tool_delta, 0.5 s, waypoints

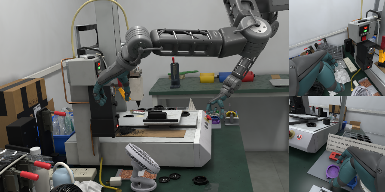R 348 592 1812, -8 90 -42, -99 -1 17, 36, tips 16 12 125, 15 83 126, 6 43 73, -10 40 65. L -114 261 1070, 5 94 33, 99 0 -15, 60, tips 15 -9 125, 21 -84 125, 5 -84 125, -13 -85 122. Base. Camera 629, -2 24 97, 100 7 0

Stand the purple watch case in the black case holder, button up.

R491501515500500500503t500498500i500501500m500500501r500500501 L500500500500500500501t500500500i500500500m500500500r500500500 B500500500
